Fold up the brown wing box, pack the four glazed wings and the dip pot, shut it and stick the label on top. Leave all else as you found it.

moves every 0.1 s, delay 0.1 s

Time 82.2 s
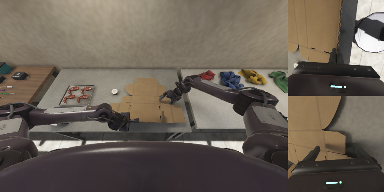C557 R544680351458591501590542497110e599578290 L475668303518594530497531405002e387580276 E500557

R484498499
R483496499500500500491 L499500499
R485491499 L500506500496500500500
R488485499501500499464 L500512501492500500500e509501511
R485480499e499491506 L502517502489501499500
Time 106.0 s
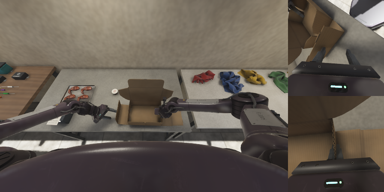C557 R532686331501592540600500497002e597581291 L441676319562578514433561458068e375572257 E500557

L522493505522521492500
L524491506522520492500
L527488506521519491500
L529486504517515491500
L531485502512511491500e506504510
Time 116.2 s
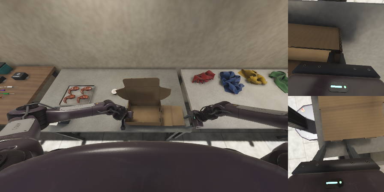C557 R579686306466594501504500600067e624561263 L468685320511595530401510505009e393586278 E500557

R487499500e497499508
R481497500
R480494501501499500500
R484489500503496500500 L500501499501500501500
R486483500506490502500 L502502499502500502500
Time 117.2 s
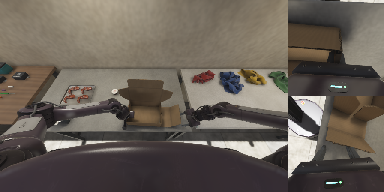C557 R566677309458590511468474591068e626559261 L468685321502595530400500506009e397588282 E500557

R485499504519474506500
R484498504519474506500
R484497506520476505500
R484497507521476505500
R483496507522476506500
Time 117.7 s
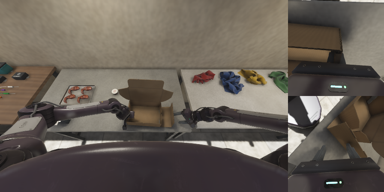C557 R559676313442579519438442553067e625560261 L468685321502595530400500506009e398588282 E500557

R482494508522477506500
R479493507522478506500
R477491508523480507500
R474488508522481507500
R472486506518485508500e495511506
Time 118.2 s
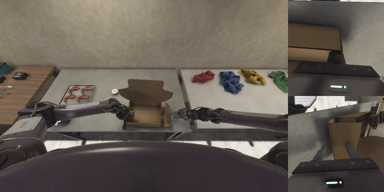C557 R548672318425562522436423498067e623564265 L468685321502595530400500506009e398588282 E500557

R470485505513489508500
R471486503508494505500
R472488502
R475493501500500498500
R477498501500502494496
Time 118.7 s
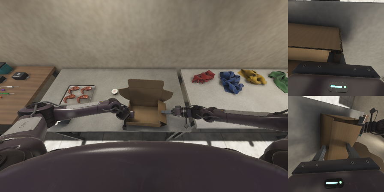C557 R533665320417552521444420476068e621567268 L468685321502595530400500506009e398588282 E500557

R483502500499504487500
R490504499498507480492
R495505498499508476500
R497506498499507476494
R498508498498507476500
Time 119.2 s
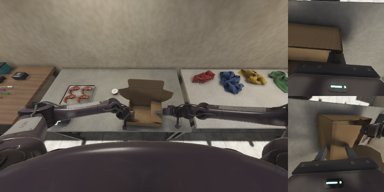C557 R526666319441576528420443485057e620566272 L468685321502595530400500506009e398588282 E500557

R499508498498508476500e479501531
R499510498499508476500
R500514498499508476500
R502519499499507477500
R504522499499507479493
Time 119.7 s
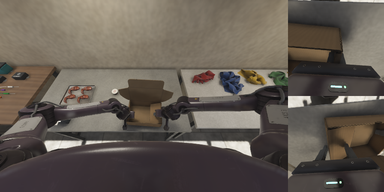C557 R526672318483594531401483499057e607568288 L468685321502595530400500506009e398588282 E500557

R508522499499506484500
R512520499499504489489
R513516499500502493500
R510512499500501496461
R506507499
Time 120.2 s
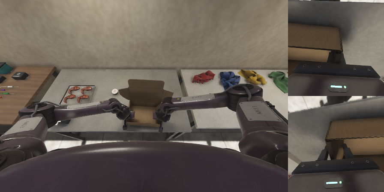C557 R530682318507595531400505506040e592577297 L469685321502595530400500506009e398589282 E500557

hold
R506504499
R504504499
R499502499
R499499499
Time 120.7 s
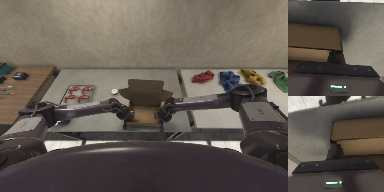C557 R531682318504595532400503506010e593576296 L468685321501595530400500506009e398589282 E500557

R499499499499501496497
R499500499499501496497
R499501499499500496497
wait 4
R499503499
R499505499
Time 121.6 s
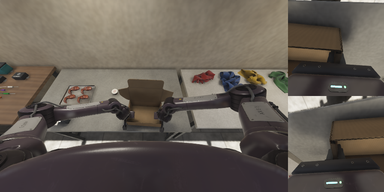C557 R531681318506595532400504506010e593576296 L469685321502595530400500506009e398588282 E500557

R499507499
R499509499
R499512499
R499515499
R499518499
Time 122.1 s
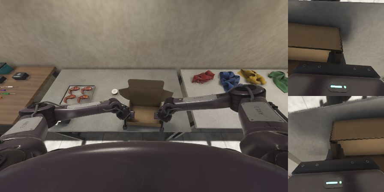C557 R531682319505595532400503506010e593576297 L468685322501595530400500506009e398589283 E500557

R499519499
R499518499
R499516499
hold
hold
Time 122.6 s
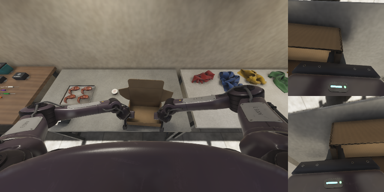C557 R531685319504595531400503506010e592577297 L468685322501595530400500506009e398589283 E500557

hold
R498510500500500499500e493503503 L501504499
R498506500500499502500 L501501499502499500517
R498505500501498502500 L501500499
R498504500
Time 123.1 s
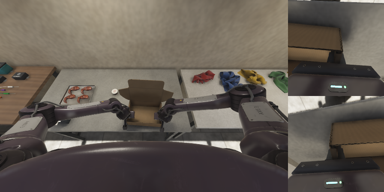C557 R531685318502595530400501506009e594576296 L469685321501596530400500506009e398589282 E500557

hold
hold
hold
L501499499
L501489496
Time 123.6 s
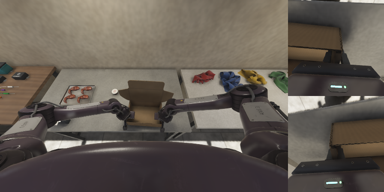C557 R531685318502595530400500506009e594576295 L469685321502595531400500505026e398588281 E500557

L500475493501499500507
L499462490
L498455488500499500511
L494457490499494499500
L489465494498487498514e497485509
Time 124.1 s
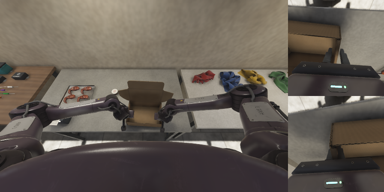C557 R531685317502595530400500505009e594576295 L469669317502595531400500504026e394585280 E500557

L483479498497478497500e496479512
L478490502496472496500e494476510
L477496504496470495500e493477506
L476497504496470495505e492481501
L477496503496469495500e491485498
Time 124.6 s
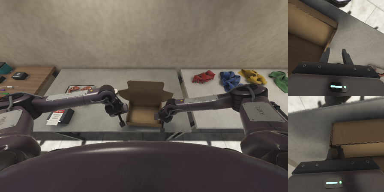C557 R531684317502595530400500505009e594575295 L459658316497596526407507463040e391574284 E500557

L477496503496469495500e492486497
L478497504496470495500e490490494
L478497504496470494505e490494490
L478496504496470494500e490495489
L479496504497470495500
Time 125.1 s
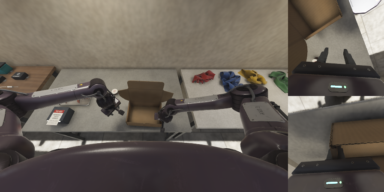C557 R531684317502595530400500505009e594575295 L447656318494599516444510417050e385568280 E500557

L479496504497470495500
L479496503496470495505
L479496503496470495500
L479496504497470495500
L480496507497470495500
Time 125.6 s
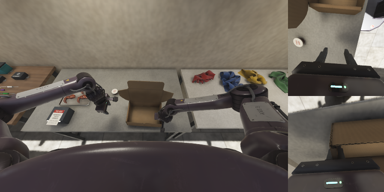C557 R531684317502595530400500505009e594575295 L435654321498600507500507400055e380565273 E500557

L483497510498470494505
L488498517500471495500
L493499525502471496500
L498500531503470496500
L500501535504470496505e508504512
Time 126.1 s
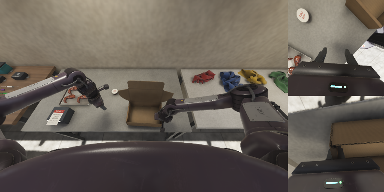C557 R531684317502595530400501505009e595575295 L427653329505600506555502416060e378565270 E500557

L501500536505470497500e510503515
L501500536505470497500
L500500536505470497500
L500502537505470497504
L502507539505472497500
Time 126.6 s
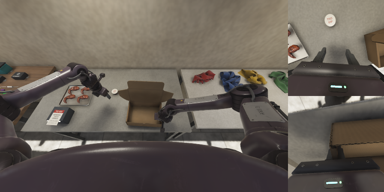C557 R531685317502595530400501505009e594575295 L426653349505598517592502461065e383567277 E500557

L505514542505475498500
L509522542504480499500
L512526539503486500500
L510522530502491500500
L508516520502495500500
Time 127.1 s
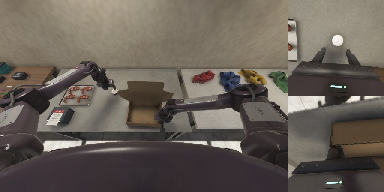C557 R531685317502595530400501504009e594575295 L429663372499597525600500503069e398575290 E500557

L504508510501498501500
L501503502
hold
hold
L500507500
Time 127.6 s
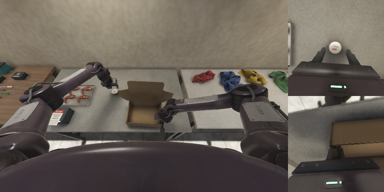C557 R531685317502595530400500504009e594575295 L431668377497597526600500508069e405577294 E500557

L500516500
L500522499
L500524499e514507504
L500524499e515507504
L500520500
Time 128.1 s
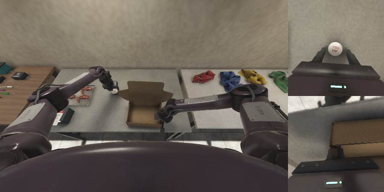C557 R531685317502595530400500504009e594575295 L431677377497597526600500508069e409580294 E500557

L500515499
L500509499
L500505498
hold
hold
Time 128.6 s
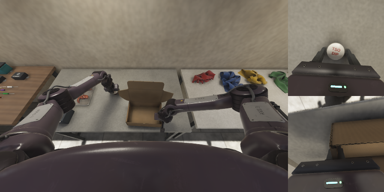C557 R531685317502595530400500504009e594575295 L431685378498597526600500508069e413583295 E500557

L500499499500499500497
hold
hold
hold
L500499499500500500497
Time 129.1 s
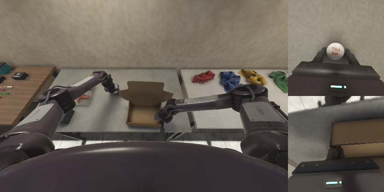C557 R531685317502595530400500504009e594575295 L431685378497597526600500509066e413583295 E500557

hold
L500499499500500500497
hold
L500499499501500500497
hold
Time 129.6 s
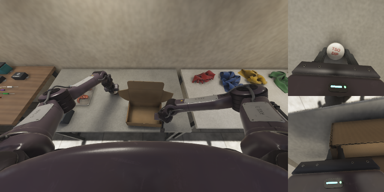C557 R531685317502595530400500504009e594575295 L431685378497597526600500509058e413583295 E500557

L500499499500500500497
hold
L501499499500501500497
hold
L500499499500500500500
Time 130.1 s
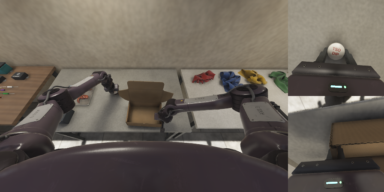C557 R531685317502595530400500504009e594575295 L431685378498596526600500508054e413583295 E500557

hold
L500499499500500500497
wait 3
L500486499
L500471498
L499458495
L497454490
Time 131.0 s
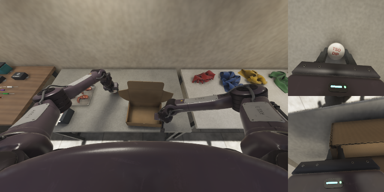C557 R531685317502595530400500504009e594575295 L431678378498596527600500508053e409581294 E500557

L492457478e469482487
L487466465e463484478
L485473457e463487472
L487479453
L492483451
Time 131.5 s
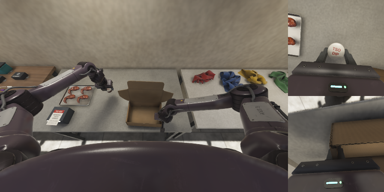C557 R531684317502595530400500504009e594575295 L426657364497596527600501508053e390572283 E500557

L497487449
L501491448
L503492448499501500500
R499502500 L506493448
R499498500 L512493450
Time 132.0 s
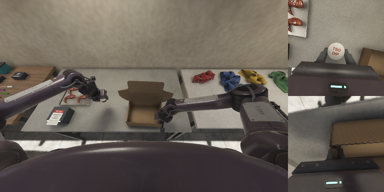C557 R531684317502595530400500504009e595575295 L424650337497596527600501507053e376567266 E500557

R499494500 L526493462
R500490500 L540492475500501499500e508505516
R500488500 L550493486e519512534
R500488500 L553493495e527512546
R500488499 L554494498e534504553
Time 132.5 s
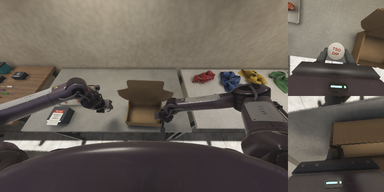C557 R531681317502595531400500504009e596574295 L440647319499596527600500506053e377567267 E500557

R500488499 L554495500500501500500e540493555
R501490499 L552499505e545488552
R500493499 L549504513e547485546
R499496501500499501500 L545509522499501500500e546485538
R498498503500497500500 L539511527e543491528
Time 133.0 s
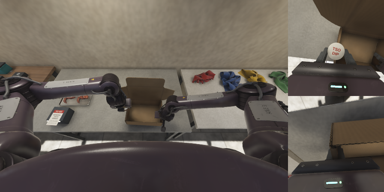C557 R530676317502595531400500504009e596572295 L469646322499596527600500505053e399564294 E500557

R497500504500497500500 L531510523500501500500
R496500503500497501500 L522507516
L510504507
R499498499 L502500501
hold
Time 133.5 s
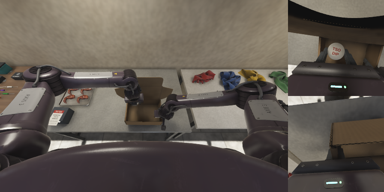C557 R529676319500595531400500499009e596571295 L483651332498597526600501504053e415563303 E500557

hold
hold
L500500499
hold
R500500499 L499500498
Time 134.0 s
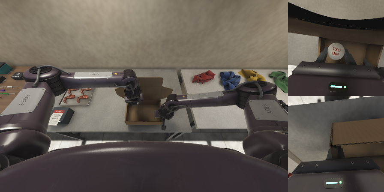C557 R529676319500595531400500500009e596571295 L483651332499597526600500504053e415563303 E500557

hold
hold
hold
B500502499
B499508496
B498517493
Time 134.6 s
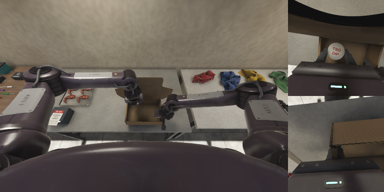C557 R529676319500595531400500500009e596571295 L483651332499597526600500504053e414563303 E500557

B498526489
B497535485
L496500499 B496542481
B496549478
B496554476
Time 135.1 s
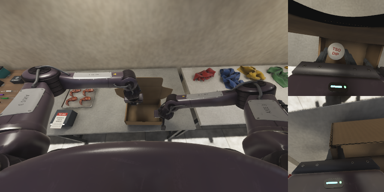C557 R529676319500595531400500500009e595571295 L482651332499597526600500504053e413563303 E500557

B496558474
B495561473
B495563472
B495564472
B495564472
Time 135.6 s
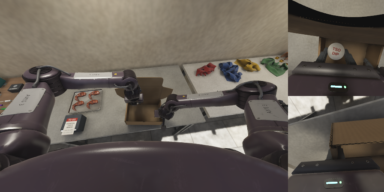C557 R529676319500595531400500500009e596571295 L483651332499597526600500504053e414563303 E500557

B495562472
B496558474
B496554476
B496549478
B497543481
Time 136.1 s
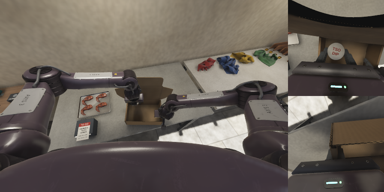C557 R530676319500595531400500500009e597571295 L483651333499597526600500504053e415563304 E500557

B497536484
B497528487
B498519491
B499511496
hold
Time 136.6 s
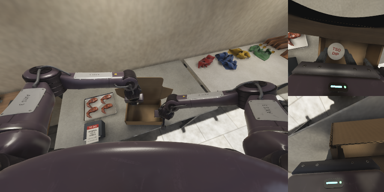C557 R530676319500595531400500500009e598571295 L484651332499597526600500504053e416563304 E500557

hold
hold
hold
hold
hold
